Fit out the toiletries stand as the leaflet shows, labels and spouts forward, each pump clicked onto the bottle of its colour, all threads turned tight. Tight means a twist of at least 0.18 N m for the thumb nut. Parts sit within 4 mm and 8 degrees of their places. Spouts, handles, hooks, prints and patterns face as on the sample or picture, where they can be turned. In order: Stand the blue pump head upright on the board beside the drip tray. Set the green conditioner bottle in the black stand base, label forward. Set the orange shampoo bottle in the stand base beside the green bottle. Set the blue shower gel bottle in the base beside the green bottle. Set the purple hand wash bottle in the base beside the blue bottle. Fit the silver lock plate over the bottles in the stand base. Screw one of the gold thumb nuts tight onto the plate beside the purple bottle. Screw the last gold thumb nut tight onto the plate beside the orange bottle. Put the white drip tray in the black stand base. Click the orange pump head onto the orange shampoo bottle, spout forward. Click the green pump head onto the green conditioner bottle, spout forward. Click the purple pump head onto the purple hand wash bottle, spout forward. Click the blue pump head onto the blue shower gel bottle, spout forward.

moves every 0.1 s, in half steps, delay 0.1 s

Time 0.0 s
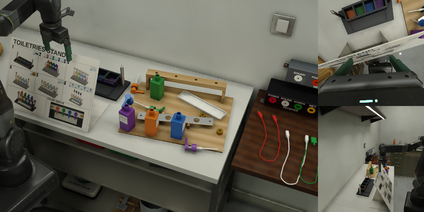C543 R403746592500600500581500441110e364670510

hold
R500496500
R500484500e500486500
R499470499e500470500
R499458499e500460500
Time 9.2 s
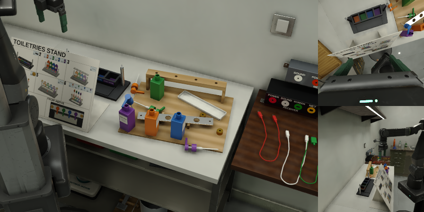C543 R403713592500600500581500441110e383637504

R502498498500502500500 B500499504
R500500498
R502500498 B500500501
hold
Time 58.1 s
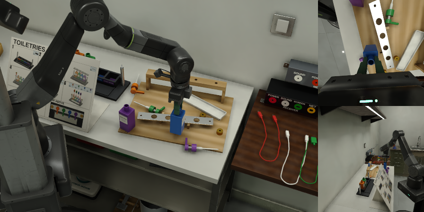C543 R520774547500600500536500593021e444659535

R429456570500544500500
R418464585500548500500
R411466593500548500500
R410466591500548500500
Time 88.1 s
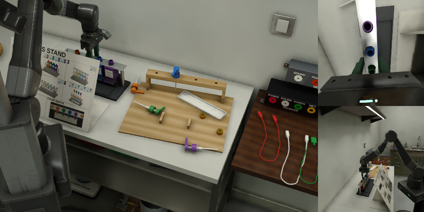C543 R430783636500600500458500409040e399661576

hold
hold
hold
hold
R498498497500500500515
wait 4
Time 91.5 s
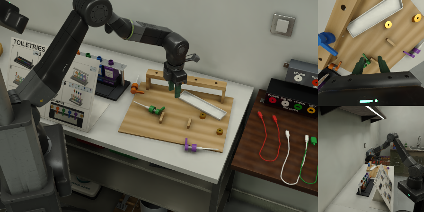C543 R525784574499600500550501413040e454674549

R602516430501468497500
R603516432499468498500
R602516433499468498500
R594514436499468498500
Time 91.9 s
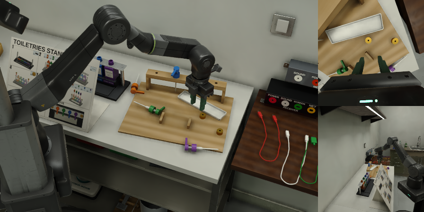C543 R548787559500600500569500428040e468687542

R579518446500470500500
R556528462
R535536476501494497500
R515532490
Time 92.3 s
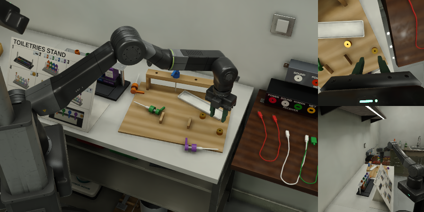C543 R563793548499600500580501440040e478701538

R503524498
R498514501
hold
R497500499
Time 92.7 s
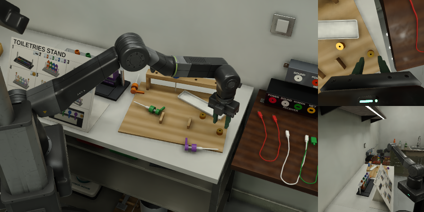C543 R565798547500600500581500441040e479703538

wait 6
R497498502
hold
R497498502
hold
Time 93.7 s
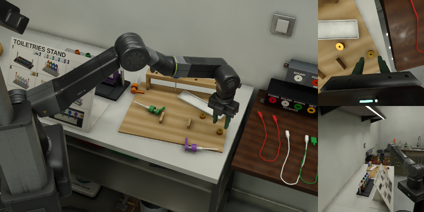C543 R565798547500600500581500441040e479703538

hold
R498508501
R499520503498502501500
R499536503
R498544501
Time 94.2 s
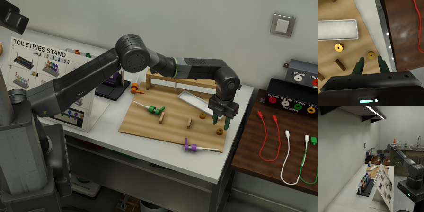C543 R565802548500600500580500440040e480707539

R498538501
R496526501500500500496
R498514501
R498506501
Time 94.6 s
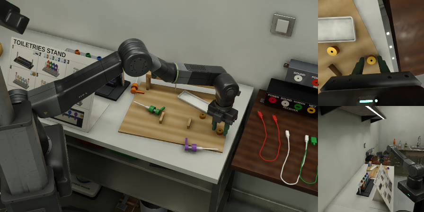C543 R565809548500600500580500440040e481710539

hold
R497498499500500500496
R497498499
R497498499500500500496
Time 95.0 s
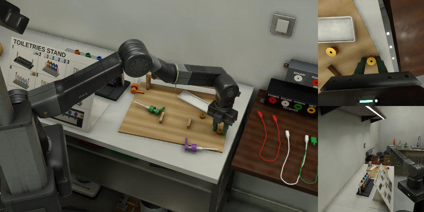C543 R565809548500600500580500440032e481711539

hold
R497498499500500500496
hold
R498500501500500500496
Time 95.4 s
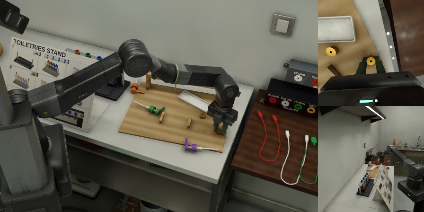C543 R565809548499600500580500440025e481711539

hold
R498500501500500500496
hold
R497498499
R496488501
R492478503500498500500
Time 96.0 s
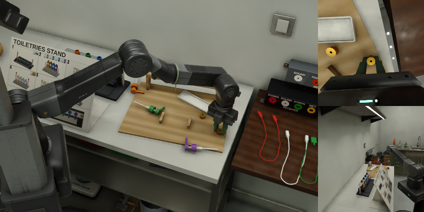C543 R565809548499600500580500440024e481710539

R485470510500490500500
R474468518502480499500
R452468533500462500500
R432470546500444500500
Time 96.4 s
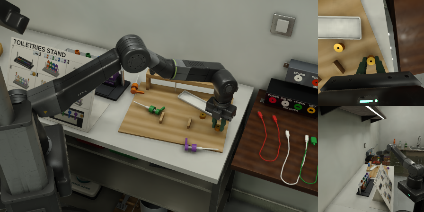C543 R561803551500600500586500449024e477701541

R420470557500434500500
R415470560500430500500
R414470559500430500500
R414472559500430500500
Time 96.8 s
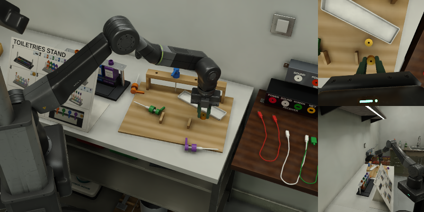C543 R544797563500600500600500497024e466686547

R414472559500430500500
R414470559500430500500
R414470559501432502500
R415470560501432502500
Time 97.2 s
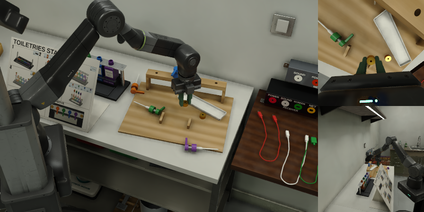C543 R525791576500600500588500548024e453675553

R417470559500430500500
R416470558500430500500
R414470559500430500500
R414470559500430500500
